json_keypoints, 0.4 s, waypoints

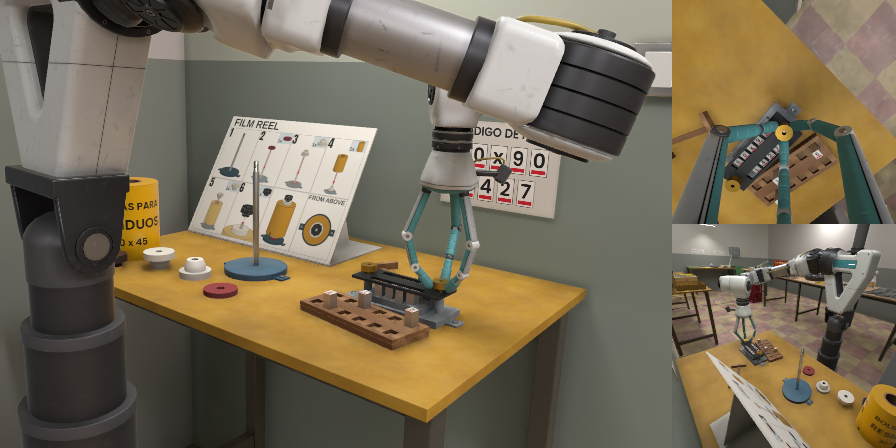R 468 -243 863, 0 1 -100, -96 -27 0, 21, tips 0 -16 199, 15 8 199, -15 9 199. Base. Camera -329 -737 1162, 73 65 -23, 67 -74 3
{"arm": {"points": [468.5, -243.8, 983.0, 488.1, -237.8, 863.0, 448.8, -248.6, 863.0], "thumb": [0.0, -16.2, 199.1], "index": [14.9, 8.4, 199.2], "middle": [-14.5, 8.7, 199.3]}, "base": [0.0, 0.0, 0.000]}

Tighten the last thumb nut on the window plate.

{"arm": {"points": [468.1, -243.3, 982.6, 477.0, -252.4, 862.6, 459.9, -232.9, 862.7], "thumb": [0.0, -5.9, 195.9], "index": [0.8, 3.8, 194.9], "middle": [-1.4, -1.2, 194.4]}, "base": [-0.1, 0.0, 0.000]}
